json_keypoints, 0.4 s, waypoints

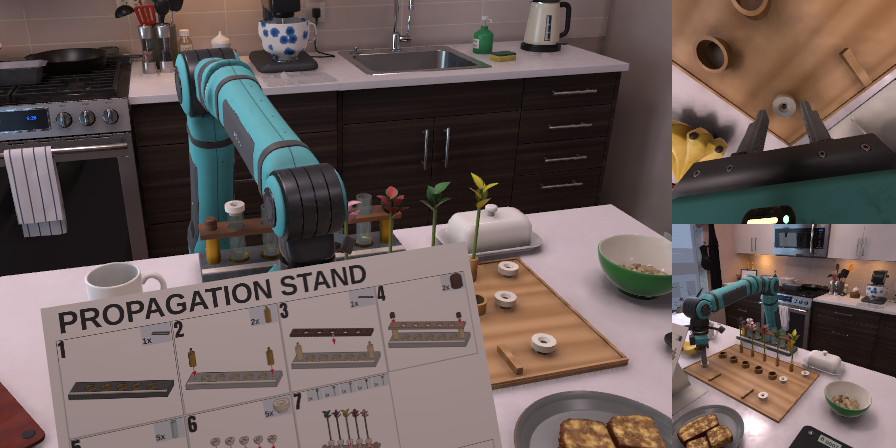R 756 153 48, 0 0 -100, 46 89 0, 46. Camera 1488 79 582, -90 14 -42, 15 99 -1
{"arm": {"points": [756.1, 152.8, 168.2, 740.4, 124.2, 48.1, 770.9, 182.4, 48.2]}}

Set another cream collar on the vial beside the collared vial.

{"arm": {"points": [756.4, 153.1, 145.5, 740.8, 124.5, 25.4, 771.2, 182.7, 25.5]}}
